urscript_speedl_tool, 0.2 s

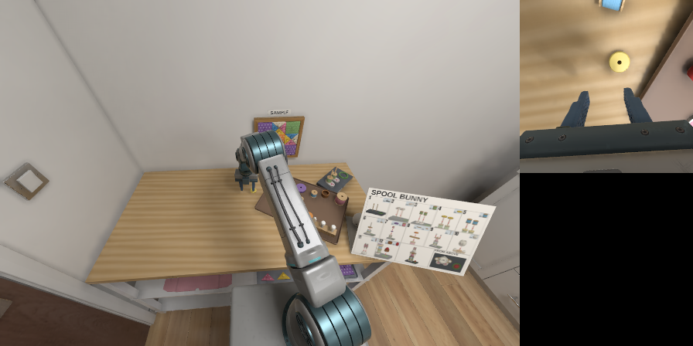R -65 738 640, 1 100 -1, 100 -1 -5, 50. Base. Camera 1562, 0 70 72, 100 0 0

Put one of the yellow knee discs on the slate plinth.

speedl(in_tool([0.088, 0.072, 0.013, 0.00, 0.00, 0.00]), a=5)
rq_move(140)
set_base([0.000, 0.000, 0.00])
